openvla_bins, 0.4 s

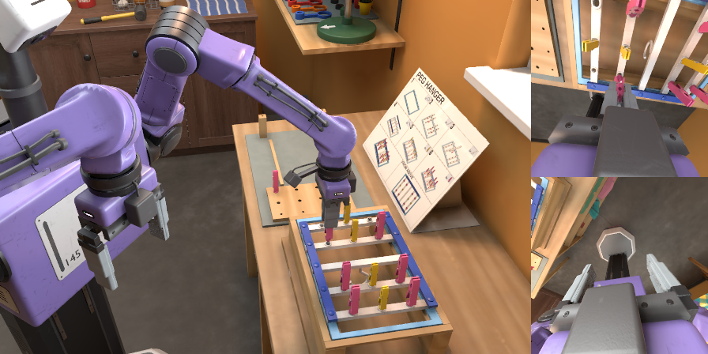R -179 104 676, 2 80 60, -51 53 -68, 94. L 138 90 1067, 3 80 60, 15 59 -79, 13. Base. Camera 910, -2 -80 -60

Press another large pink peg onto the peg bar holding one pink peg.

128 128 128 128 128 128 255 128 136 134 128 128 128 0 128 128 128
